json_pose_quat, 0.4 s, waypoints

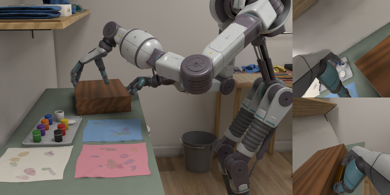R 624 -182 51, 82 11 -57, 14 -99 0, 44, tips 22 12 153, 21 99 155, 8 54 93. L 809 111 188, 0 0 -100, -100 0 0, 119, tips 22 14 152, 30 -130 154, 6 -130 154. Base. Camera 712 1601 553, -10 -95 -29, -99 11 0
{"right": {"position": [0.624, -0.182, 0.051], "rotation": [0.032, -0.883, -0.060, -0.464], "gripper": 0.044, "thumb": [0.022, 0.012, 0.153], "index": [0.021, 0.099, 0.155], "middle": [0.008, 0.054, 0.093]}, "left": {"position": [0.809, 0.111, 0.188], "rotation": [0.000, 0.707, -0.707, 0.000], "gripper": 0.119, "thumb": [0.022, 0.014, 0.152], "index": [0.030, -0.130, 0.154], "middle": [0.006, -0.130, 0.154]}, "base": [0.000, 0.000, 0.000]}

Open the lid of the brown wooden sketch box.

{"right": {"gripper": 0.027, "thumb": [0.023, 0.042, 0.149], "index": [0.025, 0.070, 0.150], "middle": [0.008, 0.054, 0.086]}}
